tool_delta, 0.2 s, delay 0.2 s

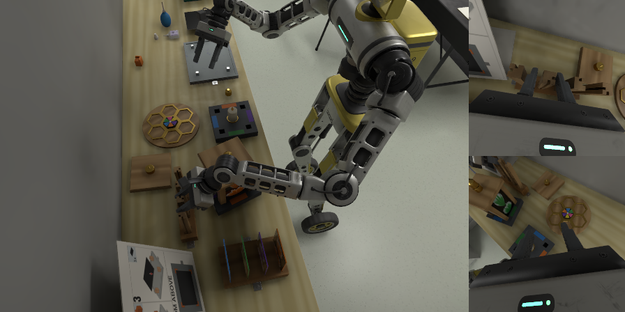R -111 715 848, -36 71 -61, -86 0 51, 54. L -166 833 370, -67 73 -13, -19 0 98, 36. Base. Camera 972, -1 84 54, 100 1 0

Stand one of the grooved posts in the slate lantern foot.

R500500500 L501500499500500500464
